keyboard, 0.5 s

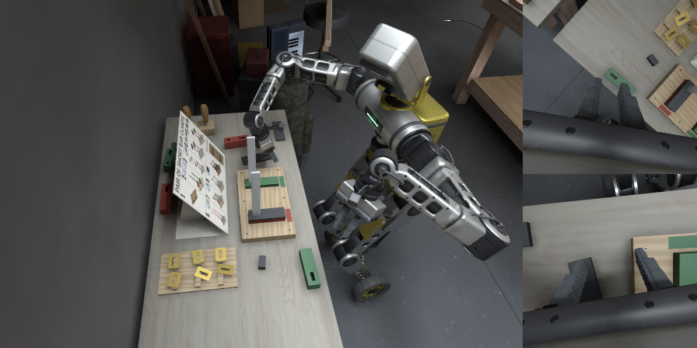R 42 1024 1060, 37 92 9, 25 0 -97, 66. L 207 772 515, -34 91 -25, -59 0 81, 24. Base. Camera 1102, 0 74 68, 100 1 0

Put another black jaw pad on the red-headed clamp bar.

R> a66 f10 w38 i3 q2 l11
